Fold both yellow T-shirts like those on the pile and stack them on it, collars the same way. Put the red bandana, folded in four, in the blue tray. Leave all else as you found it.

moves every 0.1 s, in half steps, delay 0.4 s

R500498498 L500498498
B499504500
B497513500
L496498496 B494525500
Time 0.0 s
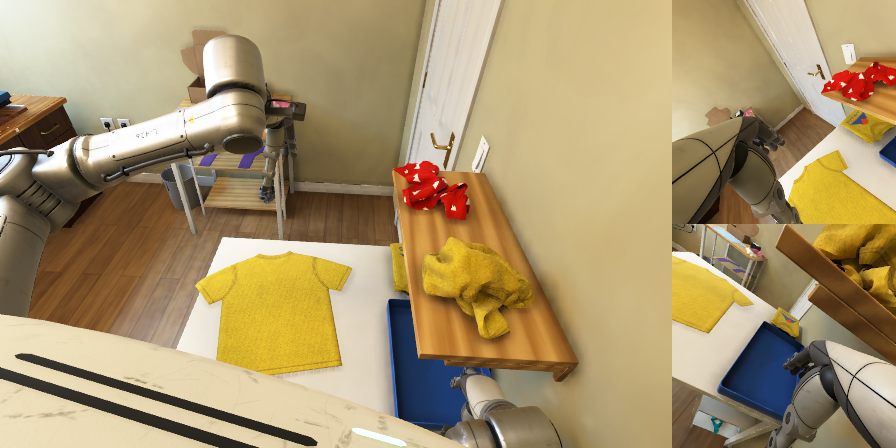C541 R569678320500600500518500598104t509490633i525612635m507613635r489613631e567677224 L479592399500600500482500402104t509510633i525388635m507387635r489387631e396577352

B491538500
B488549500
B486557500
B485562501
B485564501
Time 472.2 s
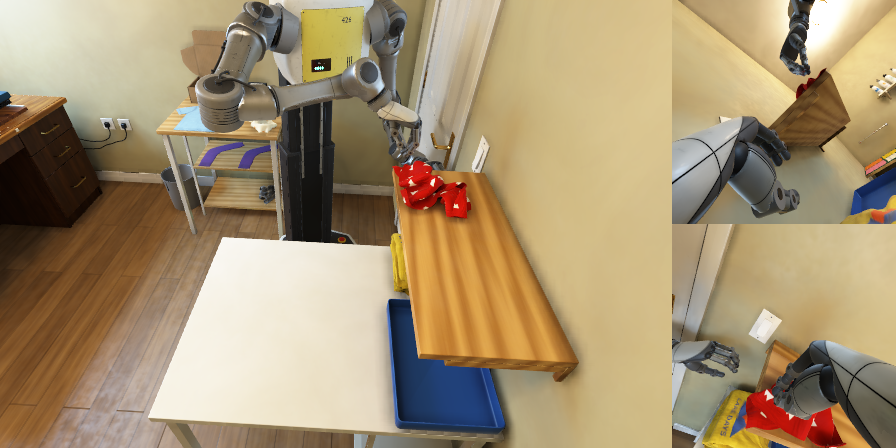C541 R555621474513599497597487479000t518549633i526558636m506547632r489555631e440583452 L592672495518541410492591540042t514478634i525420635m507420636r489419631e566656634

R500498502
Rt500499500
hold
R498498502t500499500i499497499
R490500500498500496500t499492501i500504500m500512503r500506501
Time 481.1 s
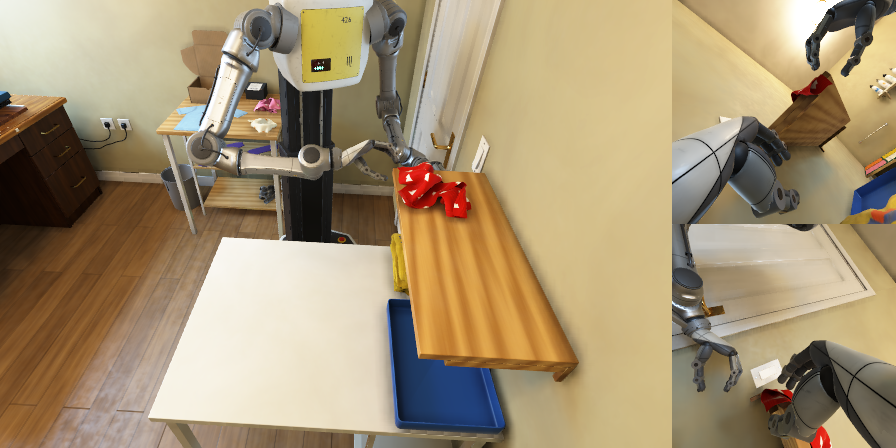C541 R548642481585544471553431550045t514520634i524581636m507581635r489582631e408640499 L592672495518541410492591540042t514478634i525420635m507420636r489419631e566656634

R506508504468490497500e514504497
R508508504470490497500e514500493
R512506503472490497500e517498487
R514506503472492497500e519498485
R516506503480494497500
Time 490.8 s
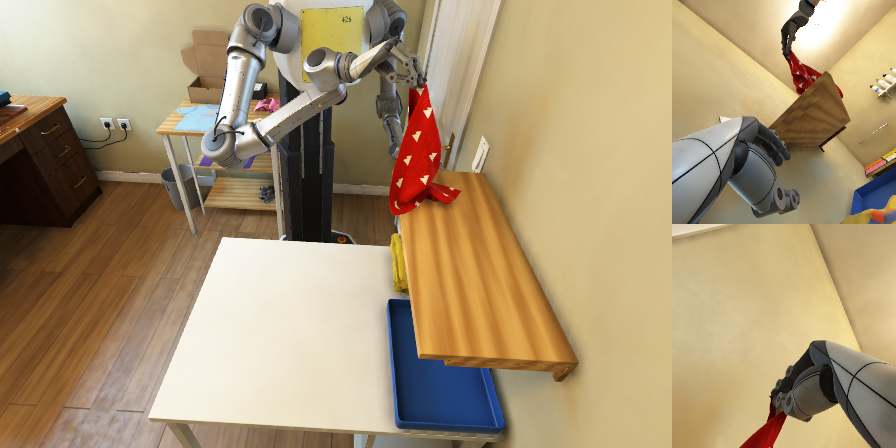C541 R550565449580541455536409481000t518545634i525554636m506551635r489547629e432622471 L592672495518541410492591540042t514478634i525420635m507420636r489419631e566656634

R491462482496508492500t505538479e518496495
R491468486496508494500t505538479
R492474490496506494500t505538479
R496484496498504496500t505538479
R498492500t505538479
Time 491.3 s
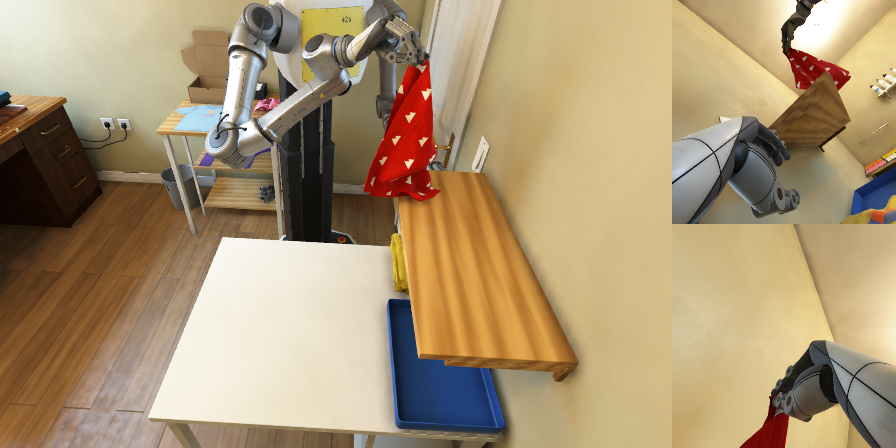C541 R547551441578532446526405483000t518545634i525554636m506551635r489547629e437619468 L592672495518541410492591540042t514478634i525420635m507420636r489419631e566656634

R498496502t505538479
Rt505538479
Rt505538479
Rt505538479
Rt505538479
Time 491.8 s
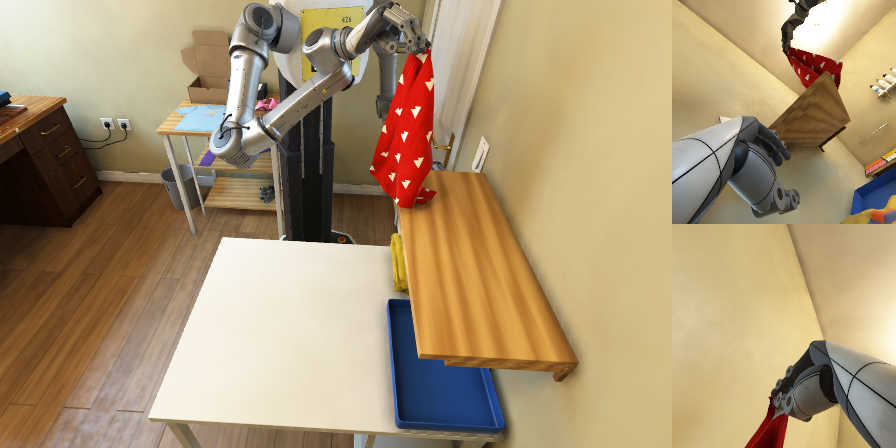C541 R545546438577528442522404483000t518545634i525554636m506551635r489547629e439618467 L592672495518541410492591540042t514478634i525420635m507420636r489419631e566656634

Rt505538479
Rt505538479
Rt505538479 B497496498
Rt505538479 B491487493
Rt505538479 B483475487
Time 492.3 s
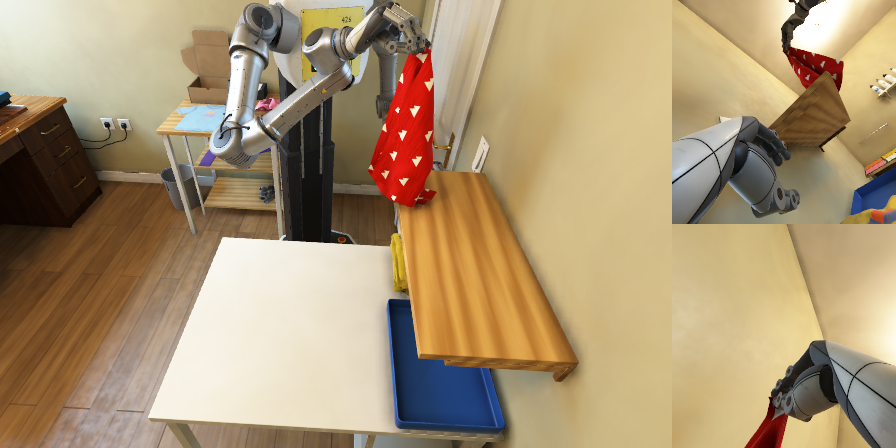C541 R545546438577528442522404483000t518545634i525554636m506551635r489547629e439618467 L592672495518541410492591540042t514478634i525420635m507420636r489419631e566656634

Rt505538479 B476463482
Rt505538479 B470455478
Rt505538479 B466449475
Rt505538479 B464448474
Rt505538479 B465449475
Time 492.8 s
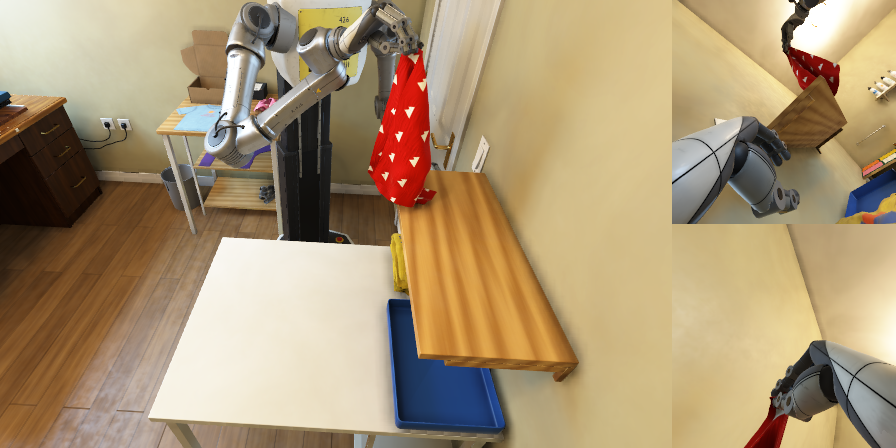C541 R539546438576528441522404483000t518545634i525554636m506551635r489547629e431618469 L586673494516541410493591540042t514478634i525420635m507420636r489419631e561656634

Rt505538479 B469455477
Rt505538479 B474462480
Rt505538479 B481472485
Rt505538479 B489483491
Rt505538479 B496492499
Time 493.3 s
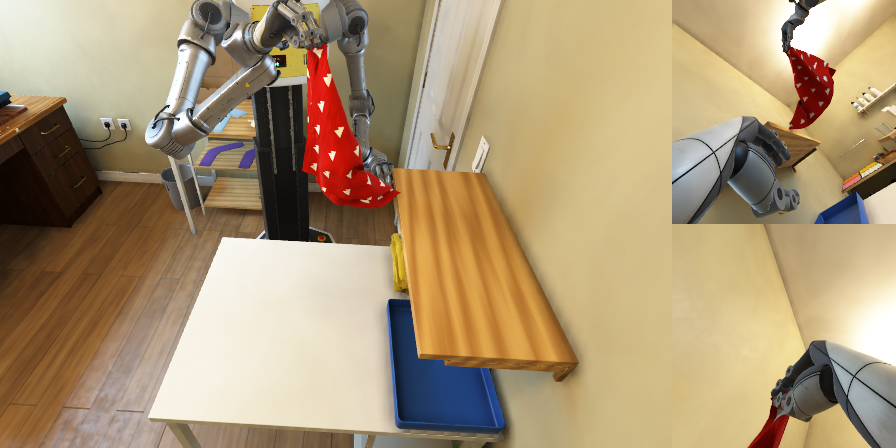C541 R492546439571527435520404481000t518545634i525554636m506551635r489547629e390618479 L544672492509540409497591540042t514478634i525420635m507420636r489419631e534656633

Rt505538479 L508502500500500502500 B497492506
Rt505538479 B495483514
Rt505538479 B492471521
Rt505538479 B489460529
Rt505538479 B486452535
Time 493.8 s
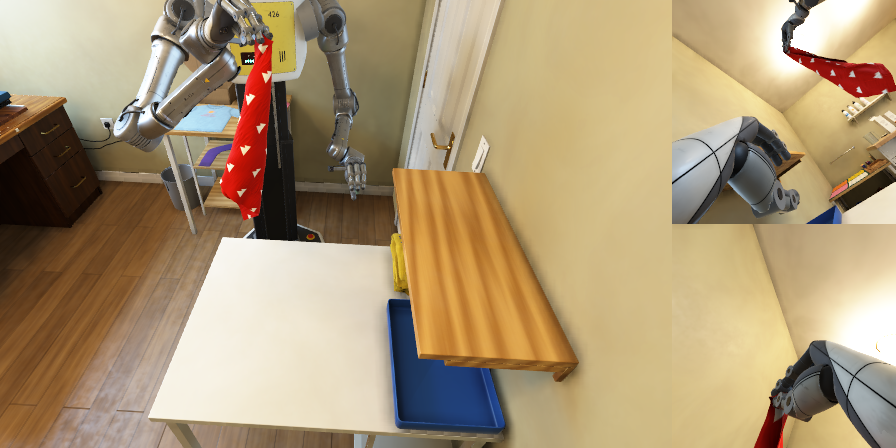C541 R469546442568527431519404480000t518545634i525554636m506551635r489547629e370618486 L524672491504540409499591540042t514478634i525420635m507420636r489419631e520656632

Rt505538479 B484445540
Rt505538479 B483439544
Rt505538479 B482435547
Rt505538479 B482433549
Rt505538479 B482433549
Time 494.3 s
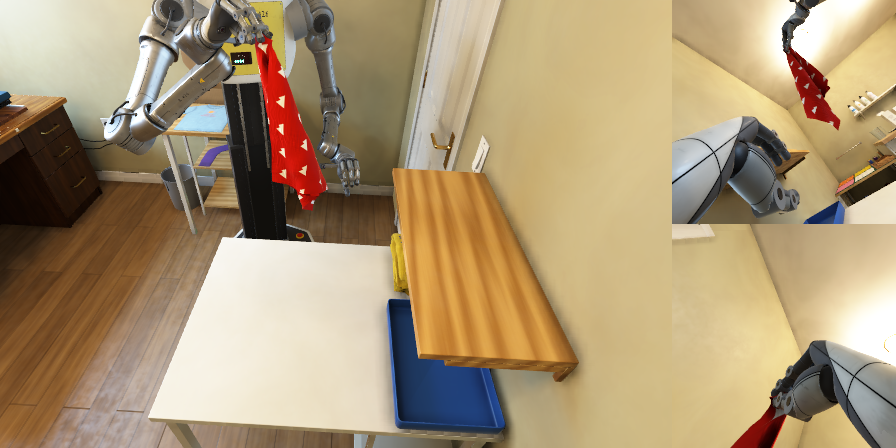C541 R468546444572528436521404482000t518545634i525554636m506551635r489547629e362618480 L519672497511540409495591540042t514478634i525420635m507420636r489419631e500656639

Rt505538479 B483434548
Rt505538479 B483437545
Rt505538479 B484442542
Rt505538479 B485449538
Rt505538479 B488457532
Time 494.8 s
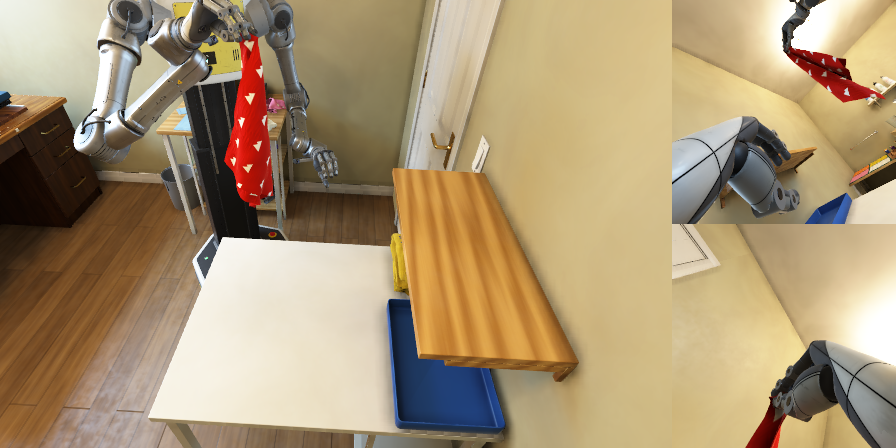C541 R459546449582528451524404486000t518545634i525554636m506551635r489547629e350618466 L499672510527540413488591539042t514478634i525420635m507420636r489419631e459656646

Rt505538479 B490466525
Rt505538479 B493475518
Rt505538479 L504500504 B496486511
Rt505538479 B499493505
Rt505538479 B500492506
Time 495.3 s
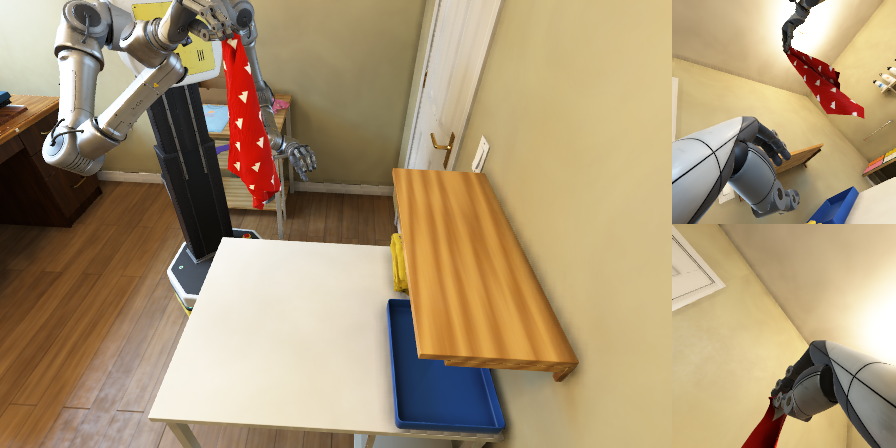C541 R450546450589528463525404489000t518545634i525553636m506551636r489547629e341618453 L481672517540541418483591537042t514478634i525420635m507420636r489419631e422656646

Rt505538479 B501483513
Rt505538479 B501472522
Rt505538479 B502462529
Rt505538479 B503453536
Rt505538479 B504446542
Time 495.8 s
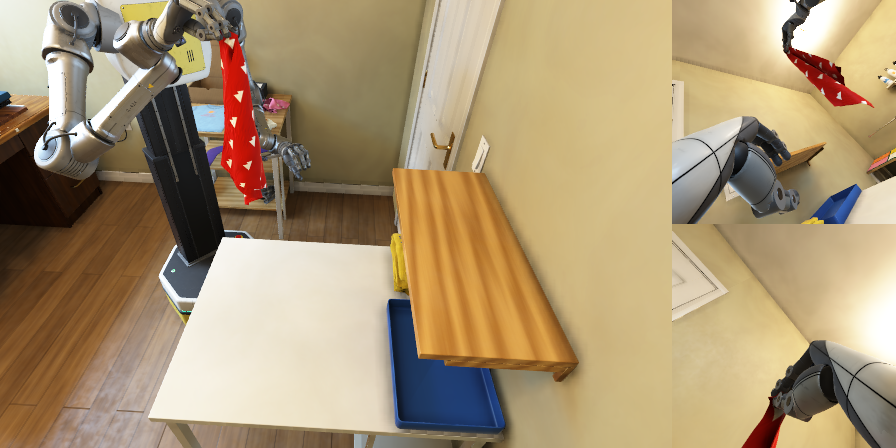C541 R449546451590528467526404490000t518545634i525553636m506551636r489547629e340618448 L477672519543541419481591536042t514478634i525420635m507420636r489419631e412656645

Rt505538479 B505440547
Rt505538479 B506436551
Rt505538479 B506432554
Rt505538479 B506430554
Rt505538479 B506430554
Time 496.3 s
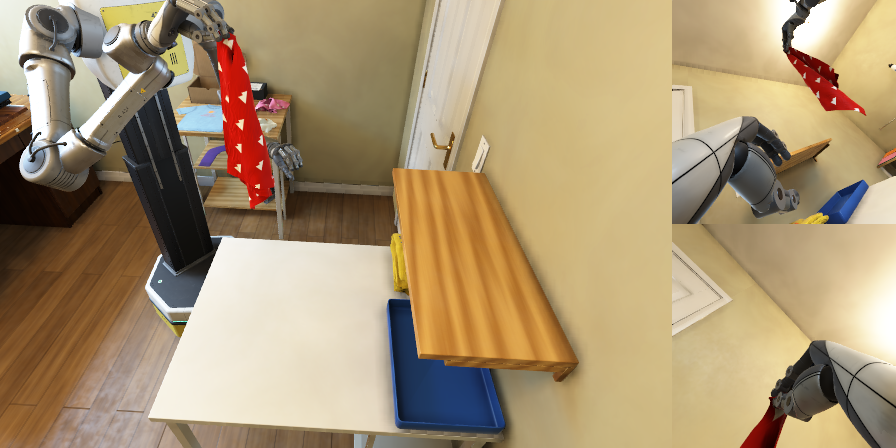C541 R449546447593528477527404493000t518545634i525553636m506551636r489547629e340618432 L469672518552540425477591533042t514478634i525420635m507420636r489419631e391656636

Rt505538478 B506431554
Rt505538478 B505435551
Rt505538478 B505439547
Rt505538479 B504445543
Rt505538479 B504452538
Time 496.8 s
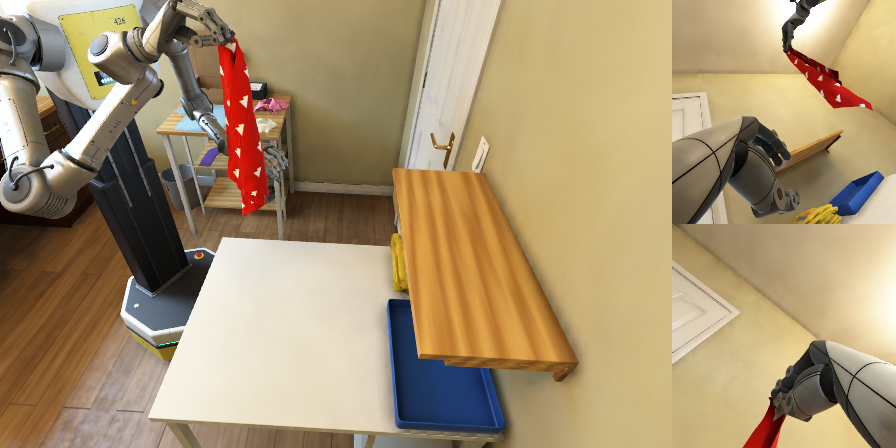C541 R451546441596528495528404498000t518545634i526553635m506551636r489547629e347618406 L457672515565540436471591528042t514478634i525420635m507420636r489419631e358656615

Rt505538478 B503461531
Rt505538478 B502470524
Rt505538478 B501479516
Rt505538478 B500489508
Rt505538478 B500494504
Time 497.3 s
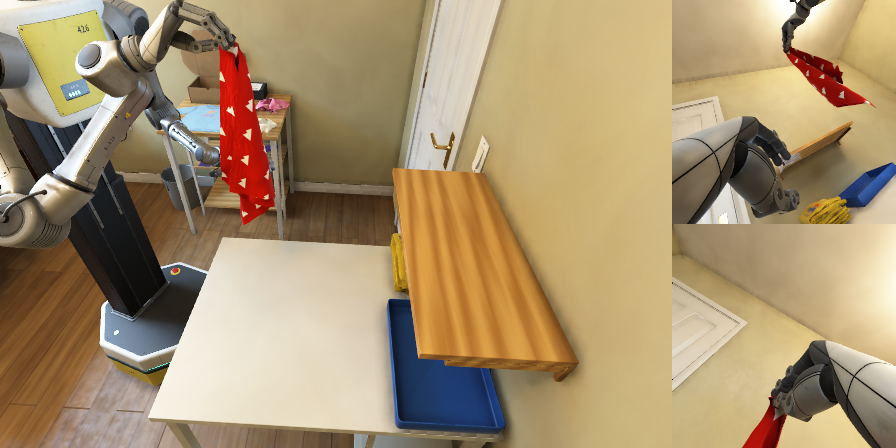C541 R453546435595528512527404503000t518545634i526553635m506551636r489547629e357618384 L447672509575541448467591523042t514478634i525420635m507420636r489419631e332656592

Rt505538478 B500488506
Rt505538478 B500476511
Rt505538478 B500464517
Rt505538478 B501454522
Rt505538478 B502445526
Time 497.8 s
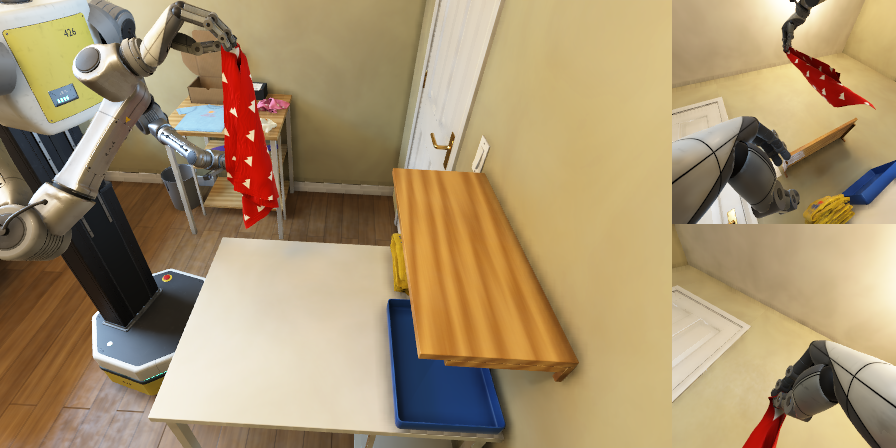C541 R454546434595528517527404504000t518545634i526553635m506551636r489547629e361618377 L444672507578541452466591522042t514478634i525420635m507420636r489419631e325656584

Rt505538478 B502439529
Rt505538479 B502435531
Rt505538479 B502433533
Rt505538478 B502433533
Rt505538478 B502435532
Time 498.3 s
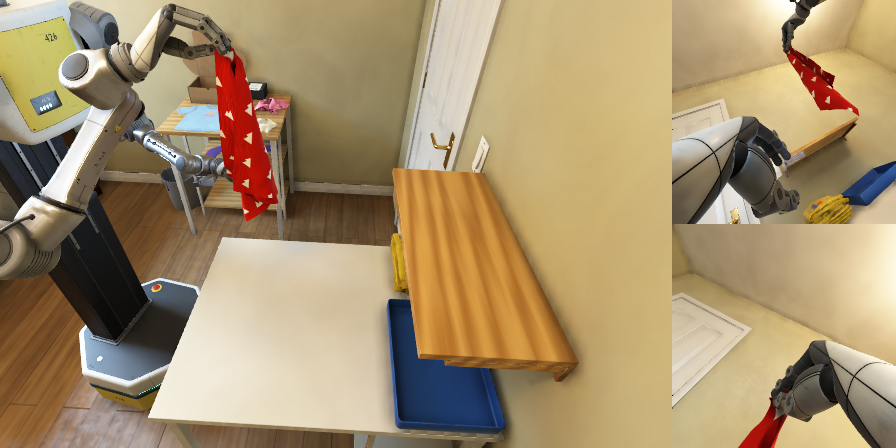C541 R453546425593528523527404506000t518545634i526553636m506551636r489547629e363618362 L438672498581540457464591519042t514478634i525420635m507420636r489419631e314656566

Rt505538478 B502439529
Rt505538479 B502445526
Rt505538479 B501453522
Rt505538479 B501463518
Rt505538479 B500474513
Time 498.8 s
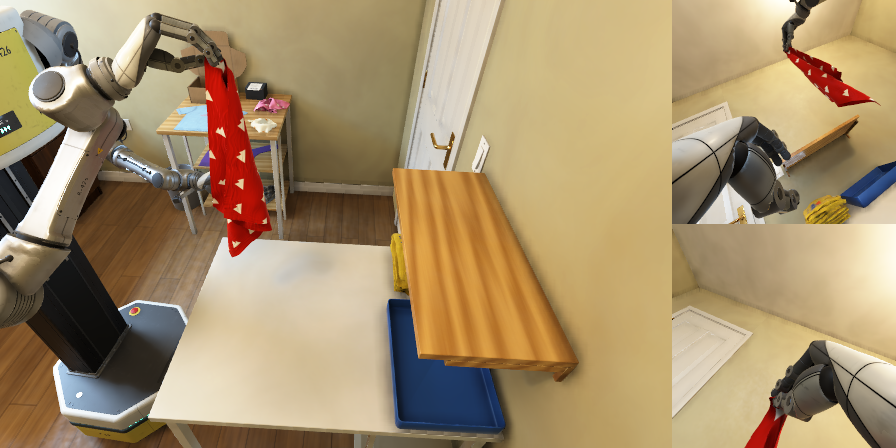C541 R452546410590528533526404509000t518546634i526553636m506551636r489547629e371618337 L429672480585540466462591515042t514478634i525420635m507420636r489419631e298656533

Rt505538479 B500486507
Rt505538479
Rt505538479
Rt505538478
Rt505538478
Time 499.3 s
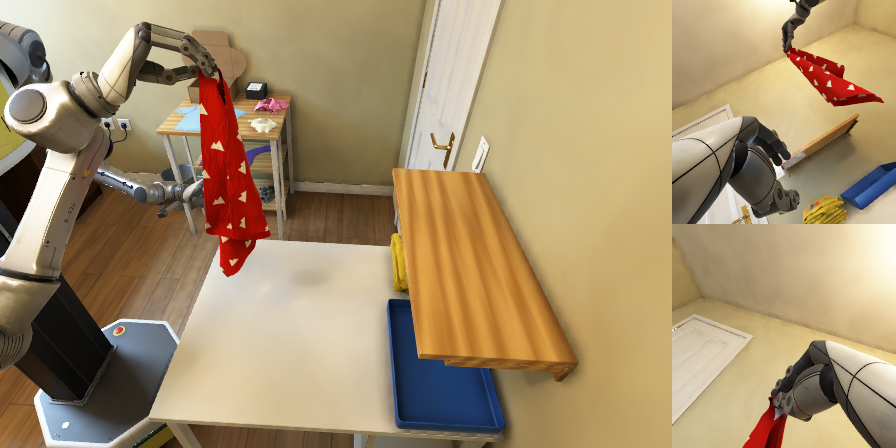C541 R453546398587528540525404511000t518546634i526553636m506552636r489547629e377618321 L425672467587541473461591512042t514478634i525420635m507420636r489419631e290656511

Rt505538479
Rt505538479
Rt505538479
Rt505538478
Rt505538478
